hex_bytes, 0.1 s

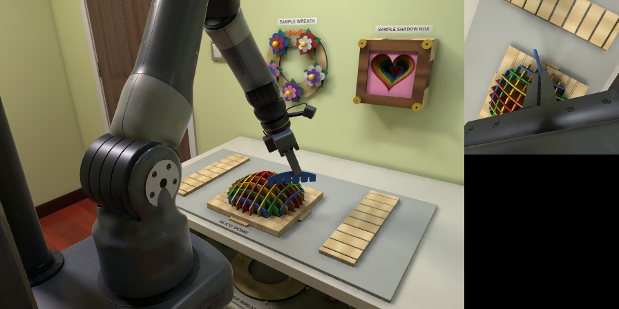R 146 373 787, 38 93 3, 6 0 -100, 2. Base. Camera 518, -2 38 92, 100 5 0

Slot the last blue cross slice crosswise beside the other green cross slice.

7877587B684C809728FED800800800
